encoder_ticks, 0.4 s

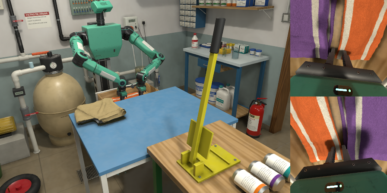R joints 79 13 -123 87 -89 57 -16, 490 -30 725, -17 0 -98, 98 0 -17, 23. L joints 44 34 -73 95 60 -88 -32, 483 156 723, -17 1 -99, -99 -1 17, 26. Torso joints 675. Base. Camera 2227 -680 1586, -82 41 -41, 47 88 -5
2947,2195,651,3036,1032,2696,1867,23,2544,2433,1216,3135,2725,1043,1684,26,675,0,0,2048

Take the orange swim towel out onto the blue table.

2946,2188,639,3028,1036,2684,1864,23,2539,2431,1214,3127,2720,1051,1680,26,674,0,0,2048
